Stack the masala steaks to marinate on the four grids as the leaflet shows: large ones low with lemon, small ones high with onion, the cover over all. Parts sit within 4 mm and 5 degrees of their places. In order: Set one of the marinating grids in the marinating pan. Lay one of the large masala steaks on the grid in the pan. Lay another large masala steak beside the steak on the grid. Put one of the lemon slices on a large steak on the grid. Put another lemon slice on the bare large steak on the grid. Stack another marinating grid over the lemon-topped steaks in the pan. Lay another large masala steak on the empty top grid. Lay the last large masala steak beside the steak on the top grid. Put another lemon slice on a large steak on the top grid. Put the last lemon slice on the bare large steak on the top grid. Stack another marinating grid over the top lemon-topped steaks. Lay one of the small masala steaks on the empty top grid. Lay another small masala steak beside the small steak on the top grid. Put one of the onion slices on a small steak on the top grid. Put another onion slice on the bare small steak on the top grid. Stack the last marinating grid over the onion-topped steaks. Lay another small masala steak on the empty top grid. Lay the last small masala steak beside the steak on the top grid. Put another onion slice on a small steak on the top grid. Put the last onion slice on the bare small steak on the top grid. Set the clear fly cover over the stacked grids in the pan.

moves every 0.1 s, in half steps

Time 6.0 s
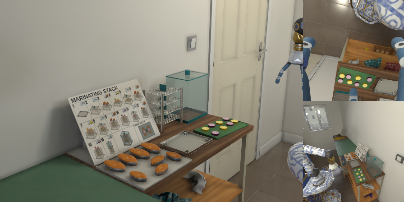C518 R663606647499600500415499448142t500418647i571541647m429541647e692531572

hold
B502502502
B509509508
B518518516
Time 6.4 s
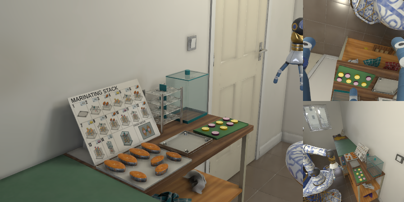C518 R661606647499600500415499447142t500418647i571541647m429541647e690531572

B526526524
B532533530
B538540535
B542545539
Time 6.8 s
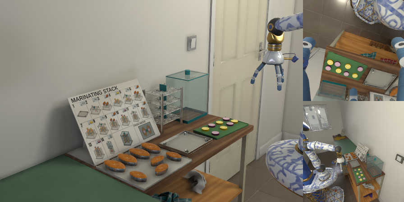C518 R631606648499600500421499439142t500418647i571541647m429541647e671531576

B544546541
B545547542
B543545540
B540542537
